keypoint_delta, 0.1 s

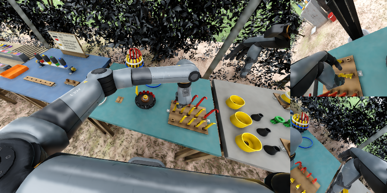R 376 238 347, 0 100 0, 11 0 99, 96, tips 17 -13 122, 29 106 123, 6 107 125, -18 107 121. L 200 485 328, 9 94 32, -19 -30 94, 10, tips 17 -28 124, 25 -65 125, 6 -43 75, -13 -41 66. Base. Camera 617, 0 79 61, 100 0 0

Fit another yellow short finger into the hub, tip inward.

R499499500t500500500 L501514504502497506503500498t500500500i500501500m500499499r500500500 B500500500
